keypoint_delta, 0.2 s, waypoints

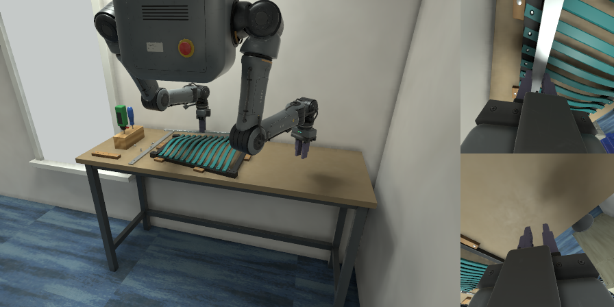R 307 528 1123, 0 100 0, 60 0 -80, 23. L -151 562 1516, -1 100 0, -9 -1 -100, 24. Base. Camera 641, 0 42 91, 100 0 0

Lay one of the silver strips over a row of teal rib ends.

R501499501500501500500501500 L522507514505501526501500479 B500500500
